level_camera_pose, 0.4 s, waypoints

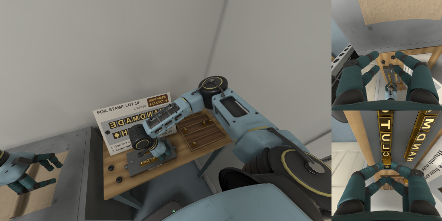R 3 536 250, 43 88 18, -38 0 92, 8, tips 18 -11 130, 19 13 131, -19 4 128, -19 -6 128. L -406 435 116, 29 96 6, -22 0 98, 33, tips 19 25 131, 19 -24 131, -19 -24 131, -19 24 131. Base. Head -28 45. Camera 1454, 0 71 71, 100 0 0
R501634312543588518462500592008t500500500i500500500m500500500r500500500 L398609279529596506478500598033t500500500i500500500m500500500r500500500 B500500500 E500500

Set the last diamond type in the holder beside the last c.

R501637312543588518461500592000t500519491i500469482m500478486r500522486 Lt500499500
